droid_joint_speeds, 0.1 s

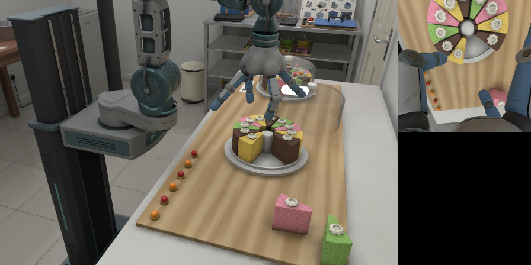R joints 17 -20 -8 113 0 75 55, 504 -37 203, 1 0 -100, 61 -80 0, 87, tips 0 -53 158, 124 0 138, 0 53 157, -124 0 138. Torso joints 586. Base. Camera 622 -848 574, -29 82 -49, 94 33 0

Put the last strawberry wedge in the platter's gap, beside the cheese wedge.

[0.47, 0.04, 0.61, -0.36, -0.04, -0.34, -1.34, 0.46, 0.000, 0.000, 0.000, 0.000, 0.000, 0.000, 0.000, 0.000, 0.000, 0.000, 0.000, 0.000, 0.000, 0.000, 0.000, 0.00]
